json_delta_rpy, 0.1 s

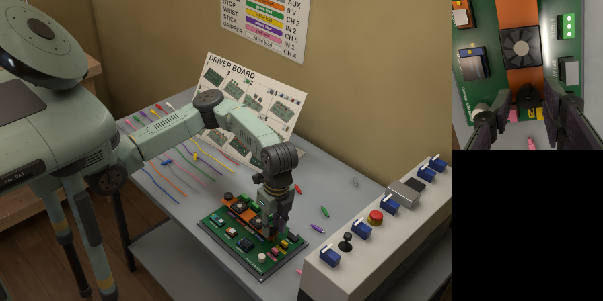R 489 -408 80, 0 0 -100, 99 -13 0, 33. Base. Camera -126 -913 995, 51 58 -63, 74 -67 0

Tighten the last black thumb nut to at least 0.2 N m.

{"arm": {"position": {"x": -0.2, "y": -0.3, "z": 1.0}, "grip": 0.33}}
